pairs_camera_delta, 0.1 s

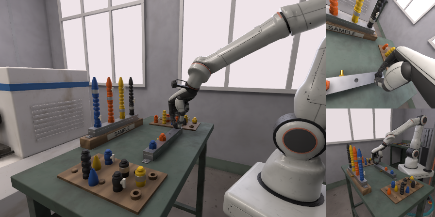R 67 76 784, -1 98 21, -45 -19 87, 8, tips 21 47 176, 22 88 178, 9 64 89, -15 60 80, -31 60 72. Base. Camera 1108, 1 -98 -20

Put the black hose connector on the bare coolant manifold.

position x=+0 y=+3 z=+1 rotation rx=+0.0 ry=+0.0 rz=+0.1 grip=-8 thumb thumb_x=+1 thumb_y=+17 thumb_z=-5 index index_x=+2 index_y=-17 index_z=-5 middle middle_x=+0 middle_y=+0 middle_z=+0 ring ring_x=+0 ring_y=+0 ring_z=+0 little little_x=+1 little_y=+0 little_z=+0 | base forward=+0 left=+0 turn_left=+0.0
